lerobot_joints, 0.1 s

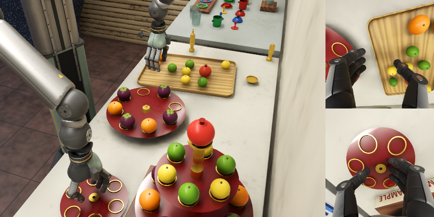R joints 78 30 -123 57 -51 11 31, 604 -332 846, 0 0 -100, -5 100 0, 43, tips 0 -32 145, 23 29 146, 0 29 146, -23 29 146. L joints 72 56 -109 129 -68 -30 84, 316 239 918, 1 -1 -100, -25 97 -1, 68, tips 0 43 145, 23 -41 147, 0 -42 147, -23 -41 147. Torso joints 888. Base. Camera 1129 -557 1585, -55 55 -63, 71 70 0
{"right_j1.pos": 78.5, "right_j2.pos": 29.9, "right_j3.pos": -123.3, "right_j4.pos": 56.6, "right_j5.pos": -51.2, "right_j6.pos": 11.4, "right_j7.pos": 30.7, "right_grip.pos": 34, "right_thumb_x.pos": 0.0, "right_thumb_y.pos": -31.9, "right_thumb_z.pos": 144.8, "right_index_x.pos": 23.0, "right_index_y.pos": 29.1, "right_index_z.pos": 146.5, "right_middle_x.pos": 0.0, "right_middle_y.pos": 29.1, "right_middle_z.pos": 146.5, "right_ring_x.pos": -23.0, "right_ring_y.pos": 29.1, "right_ring_z.pos": 146.5, "left_j1.pos": 71.9, "left_j2.pos": 56.0, "left_j3.pos": -109.2, "left_j4.pos": 129.4, "left_j5.pos": -67.9, "left_j6.pos": -29.6, "left_j7.pos": 83.8, "left_grip.pos": 54, "left_thumb_x.pos": 0.0, "left_thumb_y.pos": 43.3, "left_thumb_z.pos": 144.8, "left_index_x.pos": 23.0, "left_index_y.pos": -41.4, "left_index_z.pos": 146.8, "left_middle_x.pos": 0.0, "left_middle_y.pos": -42.0, "left_middle_z.pos": 146.8, "left_ring_x.pos": -23.0, "left_ring_y.pos": -41.5, "left_ring_z.pos": 146.7, "t1.pos": 888.1, "forward.pos": 0.0, "left.pos": 0.0, "turn_left.pos": 0.0}

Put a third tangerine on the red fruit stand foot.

{"right_j1.pos": 78.5, "right_j2.pos": 29.9, "right_j3.pos": -123.3, "right_j4.pos": 56.6, "right_j5.pos": -51.2, "right_j6.pos": 11.4, "right_j7.pos": 30.7, "right_grip.pos": 34, "right_thumb_x.pos": 0.0, "right_thumb_y.pos": -31.4, "right_thumb_z.pos": 144.7, "right_index_x.pos": 23.0, "right_index_y.pos": 28.8, "right_index_z.pos": 146.8, "right_middle_x.pos": 0.0, "right_middle_y.pos": 28.8, "right_middle_z.pos": 146.8, "right_ring_x.pos": -23.0, "right_ring_y.pos": 28.8, "right_ring_z.pos": 146.8, "left_j1.pos": 69.0, "left_j2.pos": 60.7, "left_j3.pos": -110.0, "left_j4.pos": 131.9, "left_j5.pos": -65.6, "left_j6.pos": -33.1, "left_j7.pos": 89.0, "left_grip.pos": 54, "left_thumb_x.pos": 0.0, "left_thumb_y.pos": 43.7, "left_thumb_z.pos": 144.8, "left_index_x.pos": 23.0, "left_index_y.pos": -41.8, "left_index_z.pos": 146.8, "left_middle_x.pos": 0.0, "left_middle_y.pos": -41.9, "left_middle_z.pos": 146.8, "left_ring_x.pos": -23.0, "left_ring_y.pos": -41.6, "left_ring_z.pos": 146.7, "t1.pos": 888.2, "forward.pos": 0.0, "left.pos": 0.0, "turn_left.pos": 0.0}
